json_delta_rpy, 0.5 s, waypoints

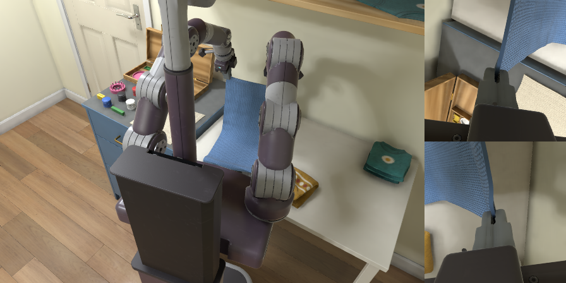R 596 -94 1037, 37 -3 -93, 92 -8 37, 3. L 617 118 1039, 37 -3 -93, -92 8 -38, 4. Base. Camera -506 -231 1751, 69 26 -68, 35 -94 0

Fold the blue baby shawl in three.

{"right": {"position": {"x": 7.0, "y": -0.9, "z": -13.9}, "rotation": {"roll": 0.0, "pitch": 0.0, "yaw": 0.5}, "grip": 0.00}, "left": {"position": {"x": 4.0, "y": -0.9, "z": -14.0}, "rotation": {"roll": 0.0, "pitch": 0.1, "yaw": 0.5}, "grip": 0.07}, "base": {"forward": 0.2, "left": 0.0, "turn_left": 0.0}}
